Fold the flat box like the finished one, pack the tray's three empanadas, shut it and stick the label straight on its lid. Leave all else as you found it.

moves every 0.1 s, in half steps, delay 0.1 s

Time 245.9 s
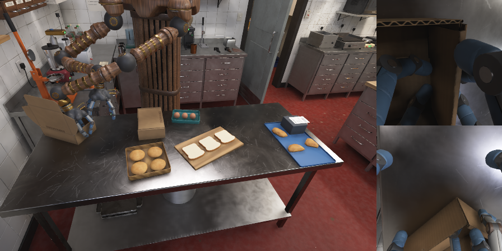C536 R363687535492597478468477408171t500402679i598500679m500593680r403500679e285621612 L350699497536593489584474548030t500522675i528500677m500472677r480501674e418597537

R501512502m501497501 Lm494498500
Rm501497501 Li501505500m495499500
Rm500498501 Lm496500500
Li500504500m497501499
Rm500498502 Li499503499m498501499
Lm499502499
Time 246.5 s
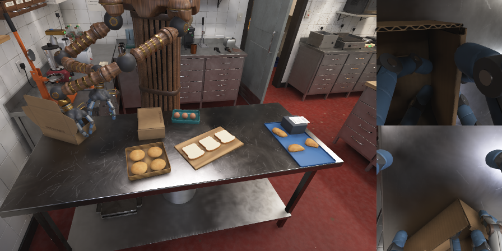C536 R363687536493598479468478408174t500402679i598500679m501596679r403500679e285621612 L350699497536593489584474548031t500522675i529502677m498471677r480501674e418597537

Rm500498502 L503494503t500501500r499500500
L502492504i499502499m500502498
L502490504t500505502i502502500m500499499r493500502
Rm500496501 L500488504t500507503i504502501m500498500r491499503
R501508502 L499488503t500508503i505503502m500497501r491499504
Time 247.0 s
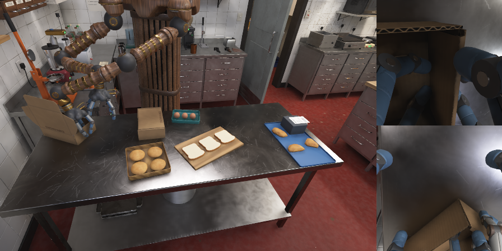C536 R363687535493598479468478408178t500402679i598500679m501599679r403500679e285621612 L350699497536593489584474548038t500525676i532500678m499467678r476501675e419597536

Rm499495501 L501490502t500506502i504503501m500498501r494499503
Rm498494501 L503492503r496499502
L503494503
R501506502m498493502 Lm497500499
Lr499500500
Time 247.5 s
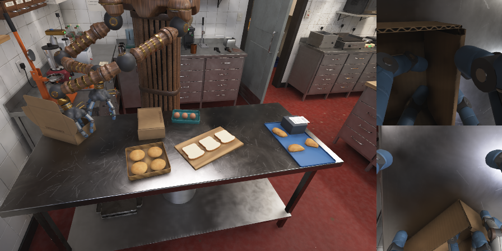C536 R363687535493598480468479408178t500402679i598500679m501600678r403500679e285621612 L350698497536593488584474548048t500532678i536499679m502464679r468500679e418596536

Lm496501499
R502504504m498492502 Li500505500
Li500506500
Rm497492502 Lm496502500
R502504504 Lm501501500
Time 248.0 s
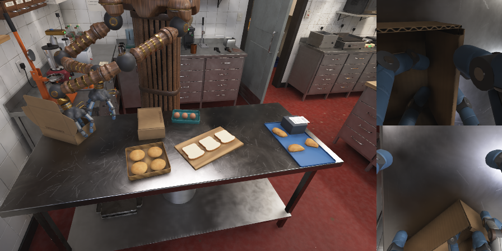C536 R363687535493598481468480407178t500402679i598500679m500599678r403500679e285621612 L350697497536593488584474548048t500532679i536503679m498464679r468500679e418596536

R502502504m498491502 Li499500500
Li499498500m502500500
R502502504 Li499497500m501501500
R502502504m498491502 Lm501502500
Rm498490502 Li498498499
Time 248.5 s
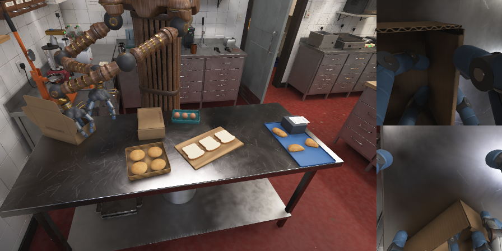C536 R363687535494598482468481407178t500402679i598500679m500599679r403500679e285620611 L350697497536593489584474548047t500532679i536502679m500465679r468500679e419596536

Lm500503500
Li497499500
hold
Lm500503499
R502504506
R502508506
R502510506
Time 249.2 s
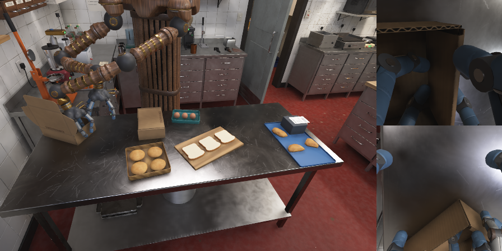C536 R362687535494598482468481407177t500402679i598500679m500598679r403500679e285620611 L350698497536593489584474548045t500532679i533500679m501467679r468500679e419596536

R502512506m498490503 Lm499501500
R502514504
R502516504m498488503
R502516504
Rm498487503 L504498500
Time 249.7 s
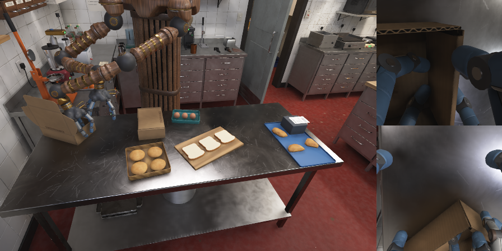C536 R363688536493598479468478408179t500402679i598500679m499600678r403500679e285621612 L350697497536593488584474548045t500532679i532500679m500468679r468500679e418596536

L506498499
Rm499486503 Lm499501499
L506498499
Rm499485503
L508500499
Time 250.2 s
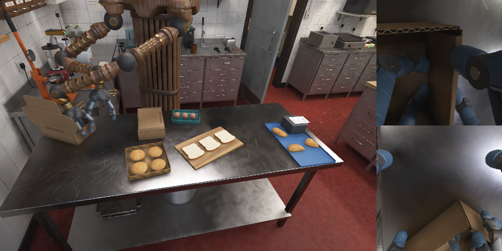C536 R363688535493597479468477408178t500402679i598500679m499600678r403500679e285621612 L350697497535593489584474548045t500532679i533500679m501467679r468500679e419596536

hold
Rm499484503 L508500499
L510500498m498502499
Li499501499m497502500
L510500498i499502499
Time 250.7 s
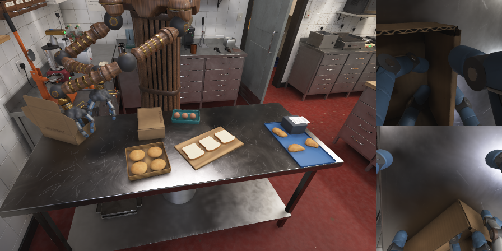C536 R363688535493597479468477408178t500402679i598500679m500599678r403500679e285621612 L351697497535593489584474548045t500532679i534499679m501467679r468500679e420596535

Rm499483504
hold
Li498503499
hold
Li497503499
Rm499482503 Lt500496500i500502500m499500500r505500500
Li500501500
L505498502t500496500r505500500
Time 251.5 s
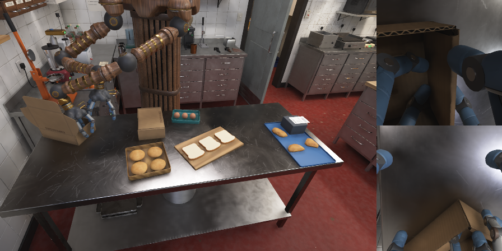C536 R363688535493597478468477408178t500402679i598500679m500599679r403500679e285621612 L351698497535593488584474548044t500531679i534499679m500468679r468500679e420596535

Rm499482504 Lt500496500m499500500r505500500
Rm499482504 L503500501t500496500r505500500
Lt500496500r505500500
Lt500496500r505500500
Rm499481503 Lt500496500r505500500
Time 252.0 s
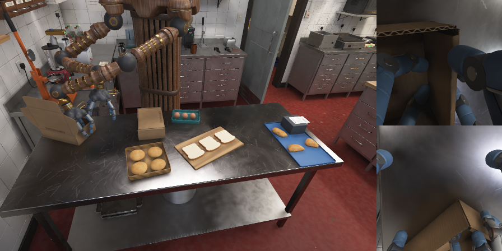C536 R363688535493597478468477408178t500402679i598500679m500599679r403500679e285621612 L351698497535593489584474548037t500525679i534499679m500467679r476500679e420596535

Lt500496500r506500500
Lt500496500r506500500
Lt500496500r506500499
Rm499481503 Lt500496500r506500499
Lt500496500r504500499
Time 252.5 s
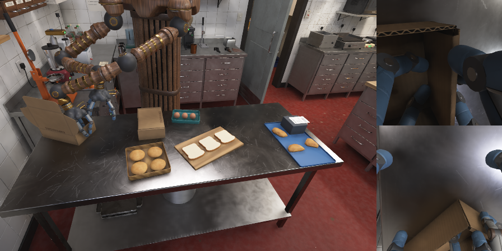C536 R363688535493597478468477408177t500402679i598500679m500598679r403500679e285621612 L351698497536593489584474548031t500518679i534499679m500467679r483500679e420596535

Rm498480503 Lt500496500r501500499
Lt500495500
Lt500498499i497501499m500504499r505500498
Lt500495496i490501496m500510496r512500494
Lt500491493i483501493m499517492r518500490
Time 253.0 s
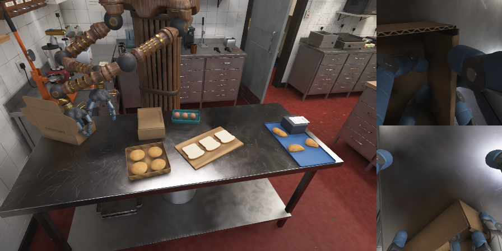C536 R363688535493597478468477408177t500402679i598500679m500598679r403500679e285621612 L351698497535593489584474548027t500514679i535499679m501467679r485500679e420596535

Rm499480504 Lt500489493i482501492m499518491r518499489
Lt500494497i492502497m498508497r511499494
Li496502498m498505498r511499494
Lt500495497i496503498
hold
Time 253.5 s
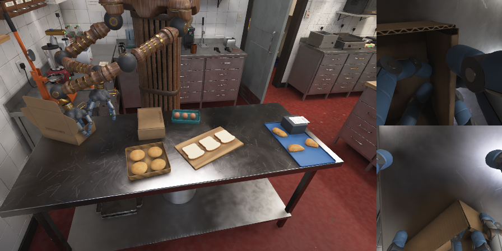C536 R363688535492597478468477408177t500402679i598500679m500598679r403500679e285621612 L351698497535593489584474548017t500512677i526497676m502475676r489501678e420596535

R501514506 Lm497505498
R501516506 Lt500494497r512499493
R501518506 Lt500493496i495504498m497506497r513499492
R502520506m499479503
R502520506
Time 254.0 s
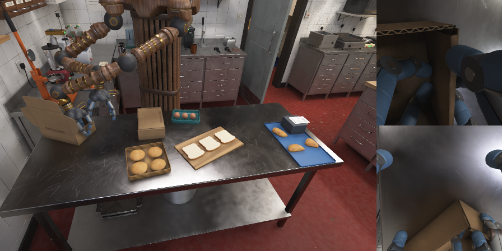C536 R363688535492597478468477408177t500402679i598500679m500598679r403500679e285621613 L351698497535593489584474548017t500512677i526497676m502475676r489501678e420596535

R501522506m500479503 Lm496506497
R500522504 Lr512500493
R500524504
R500524504m500478504
R500526504
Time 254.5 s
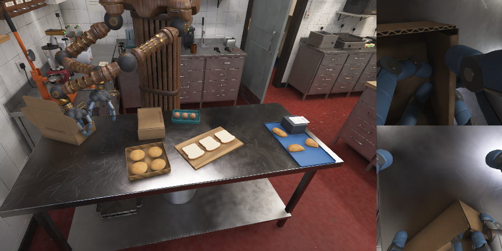C536 R363689535492597476468475409177t500402679i598500679m500599678r403500679e285622614 L351698497535593488584474548017t500512677i526497676m502475676r489501678e420597535

hold
Lt500494497i496505498
Rm501477505
hold
Lt500494496m495505497
Lt500497498i498503499m498503499r506500497
Lt500501500i500499500m501500500r501500500
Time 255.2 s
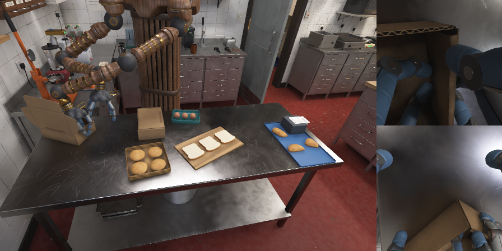C536 R363689535492596475468474409178t500402679i598500679m500599678r403500679e285622614 L351698497535593488584474548017t500512677i526497676m502475676r489501678e420597535

Rm500476505 Li501500500m500499500r499500500
Lt500502500i502500500m500498500r498500499
R502524504 Lt500502500i503500500m500497500r498500499
L503498501t500503499i504500500m500496500r498500499
Lt500515500i511501501m499489501r486499500
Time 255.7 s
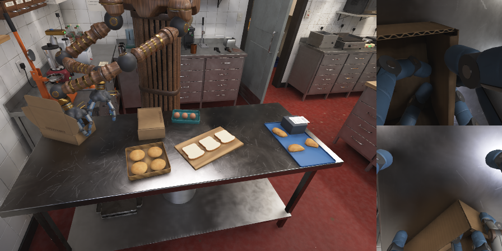C536 R363689535492597475468474409177t500402679i598500679m500599679r403500679e285622614 L351698497536593488584474548021t500515678i527497676m502474676r486501678e420596535

Rm501475504 Lt500520501i517502502m498483502r475499500
Li514502503m498486503r479499501
Lt500508501i508502502m499493502r489500501
Li501501501m499499501
Li498501501m499502501
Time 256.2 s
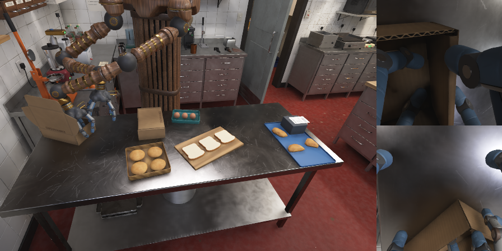C536 R363689535492596475468474409177t500402679i598500679m500598679r403500679e285622614 L351698497536593488584474548058t500535678i544499678m501458678r464500678e420596535

Li496500500m500504500
Li496500500m500504500
Rm502475504 Li495500500m500505500
Li495500500
hold
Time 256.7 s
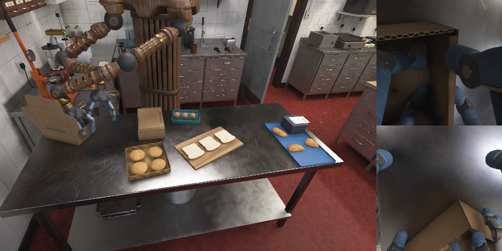C536 R363689535492596475468474409177t500402679i598500679m500598679r403500679e285622614 L351698497536593488584474548053t500535679i539500679m500463679r464500678e420596535

hold
R501516506
R503506507m502474504
R503496507517498495500m501474504e500488480
R507488510514500496500
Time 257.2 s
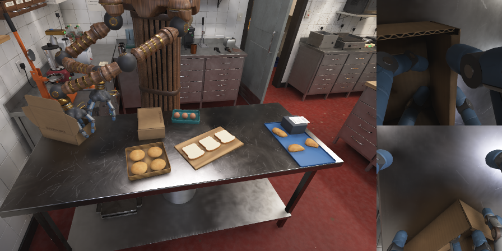C536 R362688535492597477468476408175t500402679i598500679m501597679r403500679e285622613 L351698497536593489584474548052t500535679i536500679m500464679r464500678e420596535

R509486522512500497500 L503494503
R516488537512500497500m499487501 L501492502500502500500
R517490545512500497500m499495500 L498492501r500500501
R516490548m499502500 L496492500500504500500r500499501
R504488550508500499500m499516498 L498480501t500501500i501500500m500499500r499499500
